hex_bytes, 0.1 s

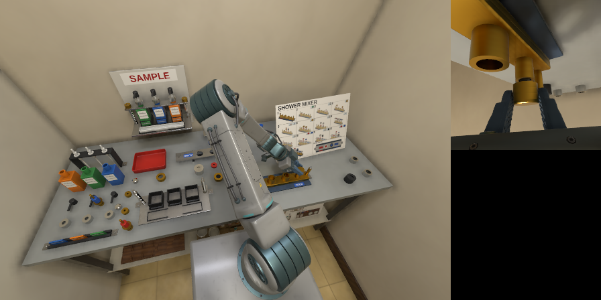R 340 652 454, 76 62 -18, 23 0 97, 31. Base. Head -12 49. Camera 736, 0 75 66, 100 0 0

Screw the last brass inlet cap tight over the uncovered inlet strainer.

8157FF810800800800FF6800800800800800
